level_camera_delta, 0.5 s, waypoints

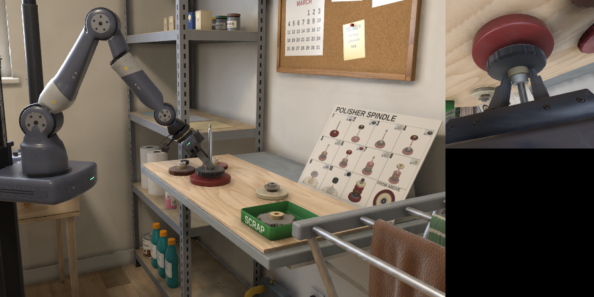R -43 364 1485, 65 76 5, -7 0 100, 34. Base. Camera 1277, 0 21 98, 100 0 0

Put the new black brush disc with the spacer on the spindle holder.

R500501500500500500511 B500500500
